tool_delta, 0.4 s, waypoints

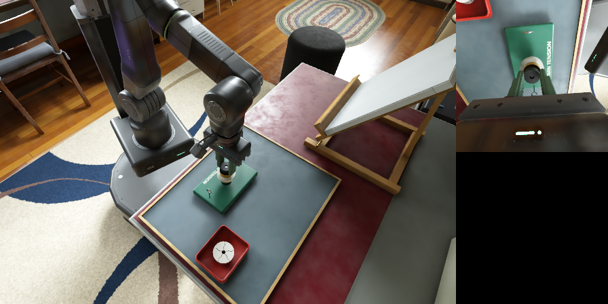R 1 564 391, 0 100 0, -78 0 63, 29. Camera 670, 1 79 61, 100 -1 0

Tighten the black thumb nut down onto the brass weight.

R500501500500500605489
